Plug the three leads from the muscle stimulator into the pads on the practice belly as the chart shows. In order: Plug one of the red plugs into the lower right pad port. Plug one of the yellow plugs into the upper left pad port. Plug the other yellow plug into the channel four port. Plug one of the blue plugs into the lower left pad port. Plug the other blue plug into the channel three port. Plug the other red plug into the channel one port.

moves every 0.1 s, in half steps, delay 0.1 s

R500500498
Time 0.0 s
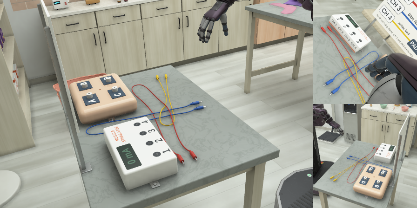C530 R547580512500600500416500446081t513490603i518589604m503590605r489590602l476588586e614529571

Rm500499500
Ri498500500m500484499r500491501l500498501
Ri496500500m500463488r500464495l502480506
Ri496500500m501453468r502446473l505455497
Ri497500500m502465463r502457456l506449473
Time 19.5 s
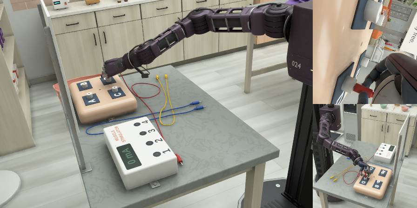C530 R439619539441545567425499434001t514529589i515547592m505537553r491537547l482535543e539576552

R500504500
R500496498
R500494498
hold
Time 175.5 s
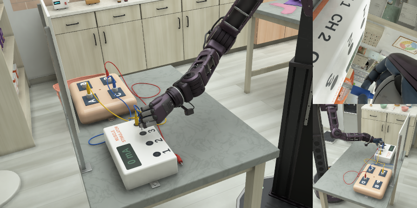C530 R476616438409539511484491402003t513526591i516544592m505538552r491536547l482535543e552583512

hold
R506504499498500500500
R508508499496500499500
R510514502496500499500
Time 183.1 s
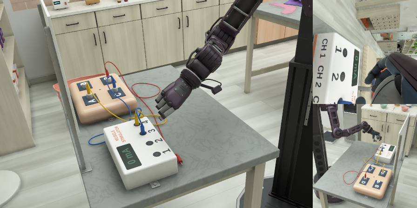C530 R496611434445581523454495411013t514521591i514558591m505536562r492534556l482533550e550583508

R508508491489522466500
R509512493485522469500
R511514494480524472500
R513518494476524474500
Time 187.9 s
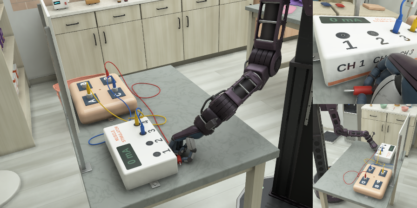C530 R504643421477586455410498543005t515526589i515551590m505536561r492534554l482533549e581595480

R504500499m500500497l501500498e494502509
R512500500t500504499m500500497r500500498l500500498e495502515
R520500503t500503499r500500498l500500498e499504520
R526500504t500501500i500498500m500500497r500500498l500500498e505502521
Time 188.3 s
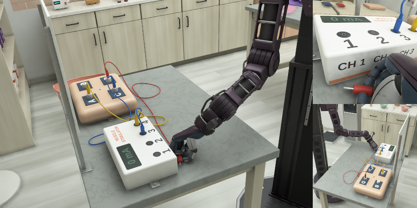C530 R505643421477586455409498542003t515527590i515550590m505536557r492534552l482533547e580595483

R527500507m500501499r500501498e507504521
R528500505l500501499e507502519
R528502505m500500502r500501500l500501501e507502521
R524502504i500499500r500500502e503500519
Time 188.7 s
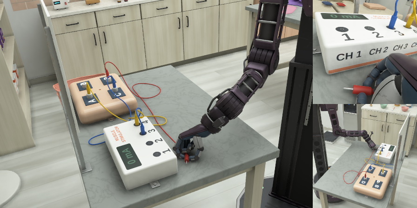C530 R510643422478586455409498542004t515527590i515550591m505537556r492535550l482534545e582596486

R519502505t500501500m500500503l500500502e499500516
R514500502t499500500i500499500m500500502e498500512
Rt500498500i500502500m500500502r500500502l500499502e497500506
Rt499495502i499506500m500500502r500499502l500499502
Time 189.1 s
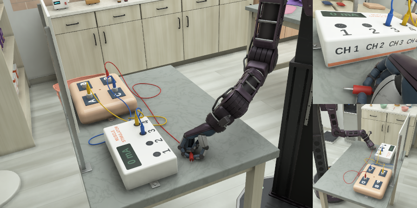C530 R513643423478586455409498542004t515527590i515551592m505536559r492534552l482534548e582596489

Rt499495501i499506500r500499503l501499502
Rt499495501i499505500m500500502r500500502l500500501
Rt499495500m500500502l500500501
Rm500500502
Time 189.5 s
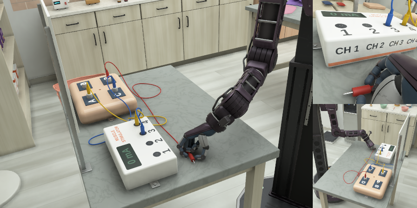C530 R513643423478586455409499542012t515522590i514557592m505536561r492534555l482533550e582596489

hold
R502496500
R502486500e493500507
R500478500500496502500e483500517
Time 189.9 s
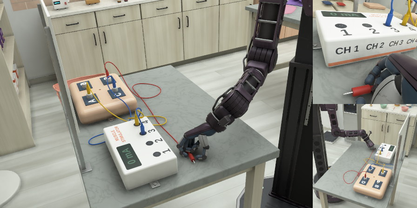C530 R513642423478587455409499542014t514520590i514557592m505536562r492534555l482533550e581596490

R502472502500490502500t500501500e475498530
R503476505502478500500e472496544
R507482509500468500500t500502500e475492551
R507488509500460500500e477490555
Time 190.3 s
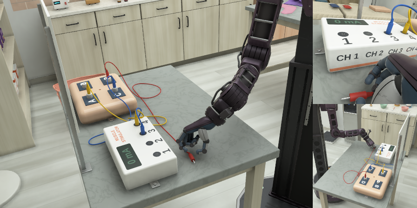C530 R514637424483587453405498530014t514521590i514558592m505536562r492534555l482533550e577595497

R506492511500458500500e470486560
R504492511500458500500e458482560
R506492511500458500500e450476561
R507490509500458500500e444470558
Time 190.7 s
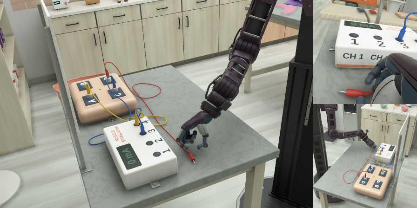C530 R515636426497587450400498503013t514522590i514558592m505536562r492534555l482533550e570592508

R507492509500458500500
R505494509500464498500
R503494509500470498500
R503496505500480500500
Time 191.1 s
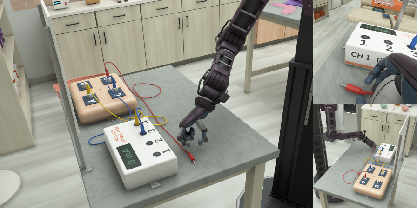C530 R516635428509587451402498478013t514522590i514558592m505536562r492534555l482533550e560585517

hold
hold
hold
R495506491
R489514480500502500500
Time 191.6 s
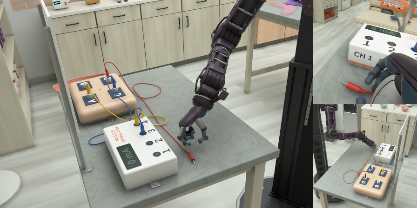C530 R516634429511587451403498474013t514522590i514558592m505536562r492534555l482533550e558584518

R484522471500504500500
R483528469500504500500
R488530476500504500500
R494528485
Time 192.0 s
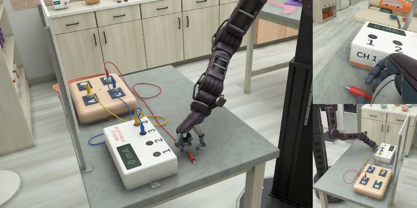C530 R513639423510587451403498476013t514522590i514558592m505536562r492534555l482533550e558587510

R501522496
R502516500
R502510500
hold
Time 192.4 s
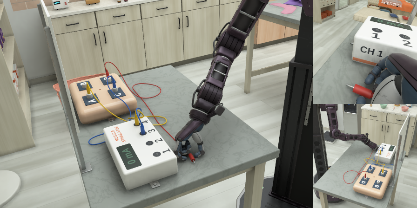C530 R513643422510586451403498477013t515522590i514558592m505536562r492534555l482533550e559588509

hold
Rt500503501i501495500
hold
Ri501495500
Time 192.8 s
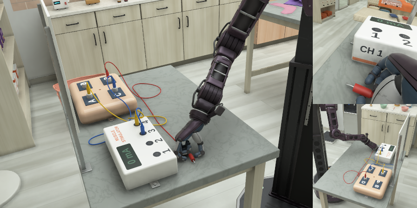C530 R513643423510586451403498477011t515522590i515555592m505536562r492534555l482533550e559588509

Rt499503500i500495500
Rt499503500i500495500
Rt499503500i500495500
Rt499498500i501495500
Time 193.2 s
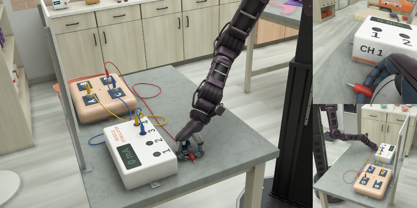C530 R513643422510587451403498477005t516525590i515549592m505536562r492534555l482533550e559588509

Ri501495500
Rt499503499i500497498
Rt500510497i501493495m500500498r500500498l501500498
Rt501515494i503489492m500500497
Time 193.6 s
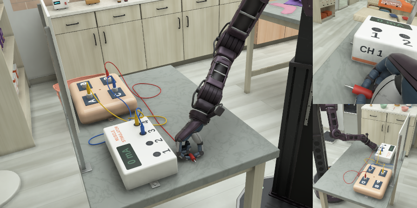C530 R513643422510587451403498477004t515525589i516546591m505536562r492534555l482533550e559588508

Rt501515494i503488492r500500497
Rt501515494m500500497l501500498
R500498500i503487493r500500498
R500492500i503487492m500500497r500500498l500500498
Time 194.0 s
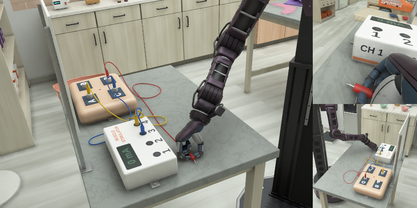C530 R513643422510587451403498477001t516527589i516546590m505537559r492534552l483533547e559588509

R502482498t501515493r500500498l500500498
R506470499t500511495i502489494m500500497r500500498
R514458502t500507498i501493497r500500498l500500498
R518452503m500500498r500500498e492488523
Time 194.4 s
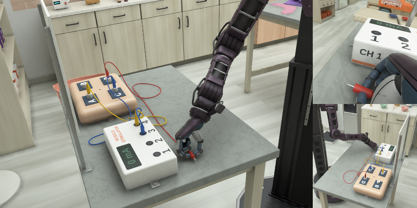C530 R513639423510587451403498477001t515528590i516546592m505537555r492534550l483533545e559587511

R518454503t501507497m500501498l500501499
R514468502r499501499l500501499
R508482501
Rl500501499
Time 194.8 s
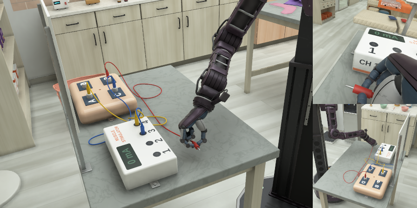C530 R516631423510587451403498477002t515527590i515546592m505538553r492534548l482534544e558586514

Rr500501499
R502500498
hold
R500498498502498500500
R498494498506496503500
R495488495511492506500
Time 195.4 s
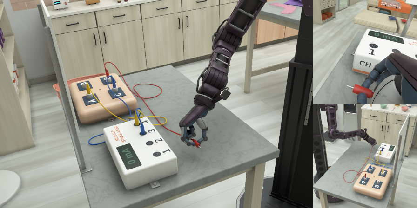C530 R516631423510587452403498476002t515527590i515546592m505538553r492535547l482535543e557585514

R491482490519486509500
R487478490525482510500
R484472489530478513500
R484472487532476513500
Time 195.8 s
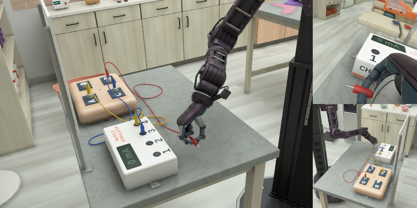C530 R514627422509593464406496467002t515527590i515546592m505538553r492535547l482535543e550582511

R484470487532476513500
R484470487532476513500
R484470489532476515500
R484472489532476515500
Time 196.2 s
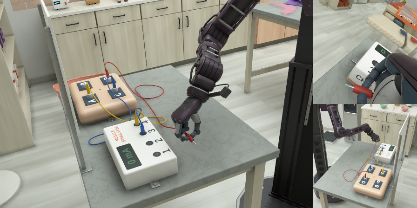C530 R510622421504599486413496451002t515527590i515546592m505538553r492535547l482535543e541578505

R486474488530476515500
R486476488528478517500
R484482487527478523500
R482484489524478524500
